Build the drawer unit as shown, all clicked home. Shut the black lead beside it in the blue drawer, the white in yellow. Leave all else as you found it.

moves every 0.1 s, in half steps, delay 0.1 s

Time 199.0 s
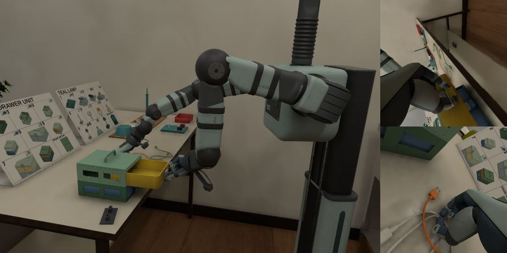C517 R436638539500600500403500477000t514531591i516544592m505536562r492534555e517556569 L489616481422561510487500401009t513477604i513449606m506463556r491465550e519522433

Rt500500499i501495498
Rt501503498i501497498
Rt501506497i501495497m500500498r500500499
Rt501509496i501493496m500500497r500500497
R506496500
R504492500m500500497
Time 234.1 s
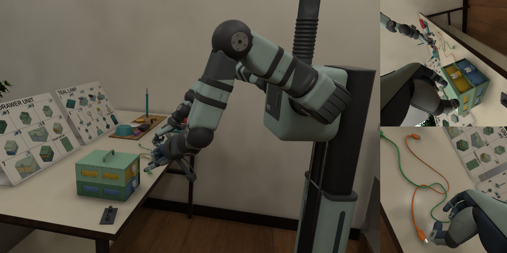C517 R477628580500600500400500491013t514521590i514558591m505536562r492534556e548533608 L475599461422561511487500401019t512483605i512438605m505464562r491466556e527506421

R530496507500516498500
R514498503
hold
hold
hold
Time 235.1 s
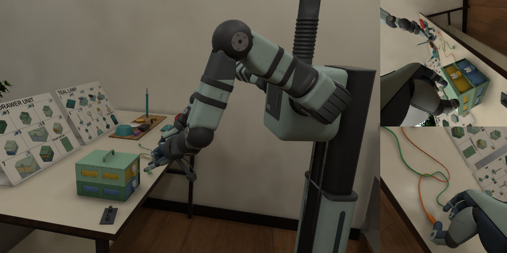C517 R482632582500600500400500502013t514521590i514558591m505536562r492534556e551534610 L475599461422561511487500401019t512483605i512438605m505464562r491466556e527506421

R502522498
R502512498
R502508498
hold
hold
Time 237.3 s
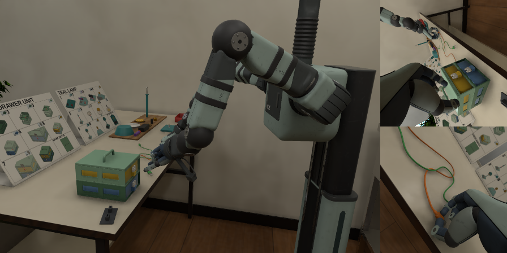C517 R482638582500600500400500504002t515528590i516547591m505536559r492534553e548537608 L475599461422561511487500401019t512483605i512438605m505464562r491466556e527506421

Rm500500497r500500498
Rr500500498
hold
R502496500m500500498r500500498
R502492500
R502486500
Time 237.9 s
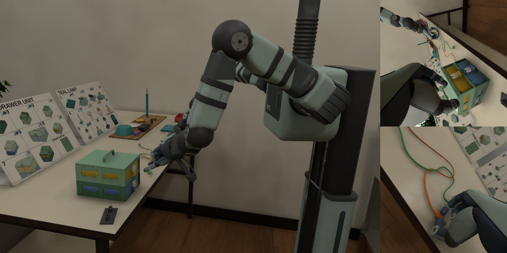C517 R482637582500600500400500504002t515528590i516547591m505536555r492534549e548536608 L475599461422561511487500401019t512483605i512438605m505464562r491466556e527506421

R502480502m500501499r500501499
R499478512
R497482528e516500509
R492488536m500501499r500501499e516506509
R492494538e508504504
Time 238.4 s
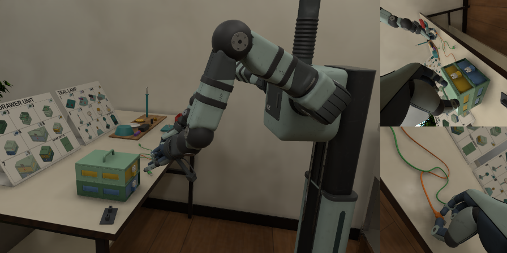C517 R482634585500600500400500503002t515528590i516547591m505537554r492535548e551535610 L475599461422561511487500401019t512483605i512438605m505464562r491466556e527506421

R492500536
R492506534
R495510526
R497512518
R502512510
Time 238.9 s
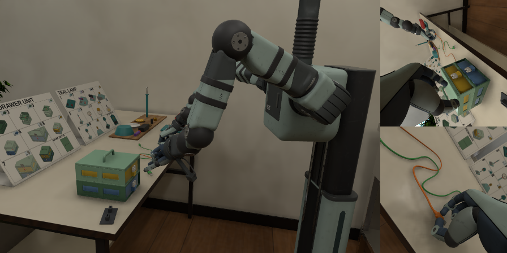C517 R479635595500600500400500504003t515528590i516547591m505538553r492536547e552537610 L475599461422561511487500401019t512483605i512438605m505464562r491466556e527506421

R502508502
R502506500
hold
R502498498
hold
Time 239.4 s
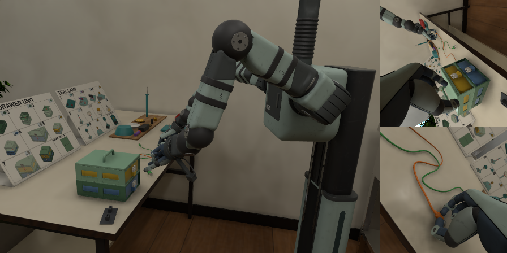C517 R479637596500600500400500503003t515528590i516547591m505538553r492536547e551537610 L475599461422561511487500401019t512483605i512438605m505464562r491466556e527506421

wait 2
Rt500505498i500495498
Rt500502499i500498499
Rt500499500i501500500
Ri500501500
Rt500499500i500502500
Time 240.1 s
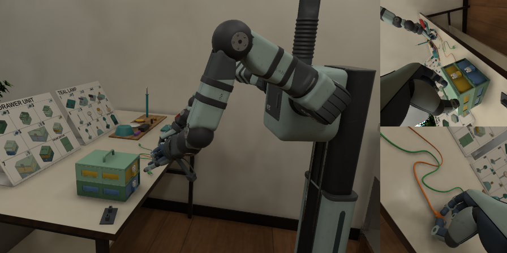C517 R479637596500600500400500504003t515527590i516547591m505538553r492536547e551537610 L475599461422561511487500401019t512483605i512438605m505464562r491466556e527506421

Rt500498500
Rt500496500i499506500m500499503r500499503
Rt500493501i499509500m500499506r500498505
Rt499491501i499510500m500498506r500498505
Rt499494501i499507500m500500505r500499505
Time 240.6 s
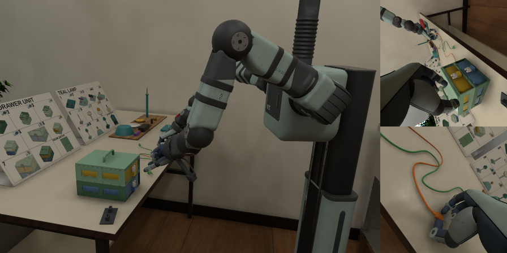C517 R479637596500600500400500504012t515522590i515555592m505537557r492534551e551537610 L475599461422561511487500401019t512483605i512438605m505464562r491466556e527506421

Rt499498500m500500504
hold
R502496498m500500502r500500501
R502484498r500500501
R502470498
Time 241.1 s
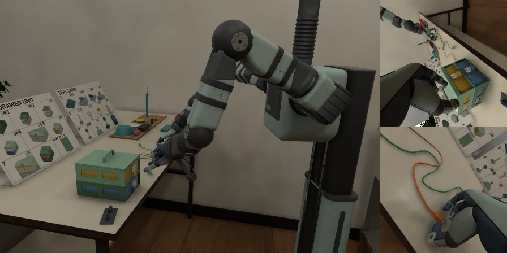C517 R479637596500600500400500504018t514518591i514560592m505536562r492534555e551537610 L475599461422561511487500401019t512483605i512438605m505464562r491466556e527506421

R508452500
R520440503
R542428508
R563418513
R576416512e631586526
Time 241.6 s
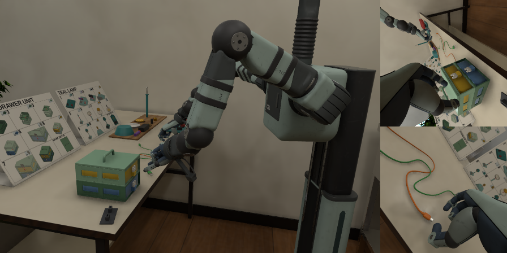C517 R484622597500600500400500503018t514518591i514561592m505536562r492534555e571539617 L475599461422561511487500401019t512483605i512438605m505464562r491466556e527506421

R576418508e606598505
R568428511
R552442508
R530466505
R512486503
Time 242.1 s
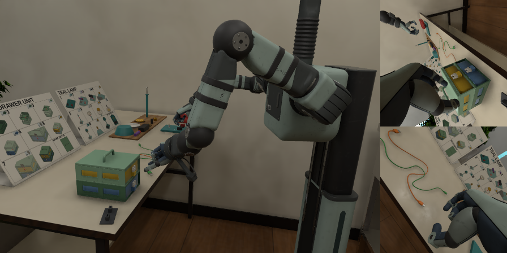C517 R499605600499600500400499503018t514518591i514561592m505536562r492534555e589556617 L475599461422561511487500401019t512483605i512438605m505464562r491466556e527506421

hold
hold
hold
hold
hold
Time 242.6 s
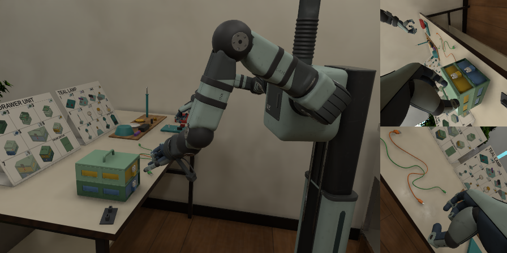C517 R501604600500600500400500503018t514518591i514561592m505536562r492534555e589556617 L475599461422561511487500401019t512483605i512438605m505464562r491466556e527506421

hold
hold
hold
hold
hold
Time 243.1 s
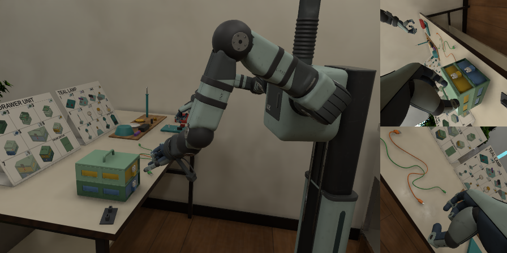C517 R501604600500600500400500503018t514518591i514561592m505536562r492534555e589556617 L475599461422561511487500401019t512483605i512438605m505464562r491466556e527506421

done
